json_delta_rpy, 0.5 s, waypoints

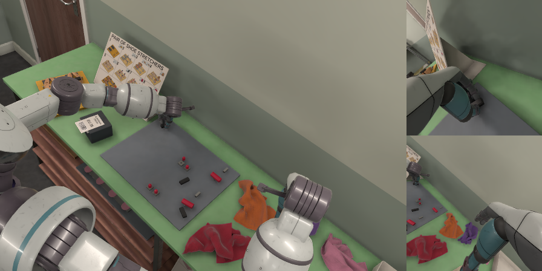R 464 -672 459, 0 0 -100, 100 0 0, 119, tips 21 -14 152, 30 130 154, 6 130 155. L 912 -11 28, 0 -1 -100, -57 -82 1, 10, tips 21 -40 153, 33 -71 154, 9 -71 154. Base. Camera -152 -605 1303, 64 23 -74, 46 -88 13

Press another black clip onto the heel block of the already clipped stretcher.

{"right": {"position": {"x": 1.0, "y": 0.2, "z": -0.2}}, "left": {"position": {"x": 0.4, "y": 1.1, "z": 29.6}, "rotation": {"roll": 0.4, "pitch": 0.0, "yaw": 0.0}, "grip": 0.00, "thumb": {"thumb_x": 4.9, "thumb_y": -35.0, "thumb_z": -14.4}, "index": {"index_x": -2.9, "index_y": 16.3, "index_z": -6.8}, "middle": {"middle_x": -1.0, "middle_y": 15.1, "middle_z": -7.6}}, "base": {"forward": 0.0, "left": 0.1, "turn_left": 0.0}}
